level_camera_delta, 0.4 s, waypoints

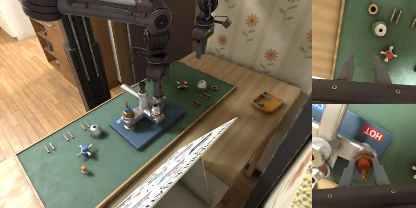R -9 470 613, 0 100 0, 23 0 97, 29. L 180 421 802, 0 100 0, -58 0 -82, 32. Base. Camera 580, -2 66 75, 100 4 0

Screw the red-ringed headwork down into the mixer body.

R500498500500524500512 L501500501499500499500 B500500500
